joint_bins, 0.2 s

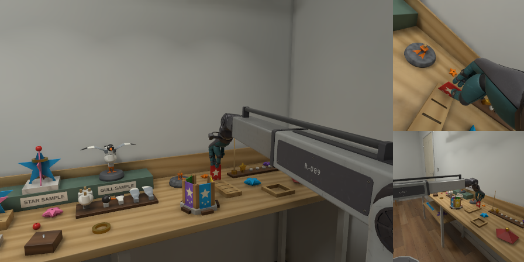R joints 22 93 267 8 -57 -12, 855 -284 894, 0 0 -100, 98 -20 0, 12, tips 15 34 122, 24 60 122, 6 61 123, -9 31 78, -18 32 70. Torso joints 554. Base. Camera -6 426 1216, 81 -57 -15, -58 -81 -2

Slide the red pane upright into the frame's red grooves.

128 126 128 128 130 128 9 128 129 128 128 127 128 128 127 128 128 128 128 128 128 128 128 128 128 128
